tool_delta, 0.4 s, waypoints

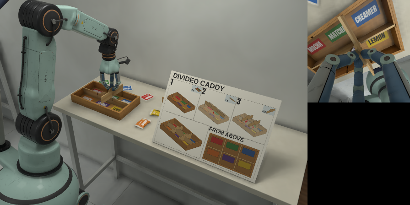R -193 695 1177, 0 100 -1, -2 -1 -100, 0, tips 0 -6 146, 10 7 146, -6 3 146. Base. Camera 1647, 0 55 83, 100 -1 0

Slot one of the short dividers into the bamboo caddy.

R499498503501503495520t500520488i474484480m523487480 B500500500
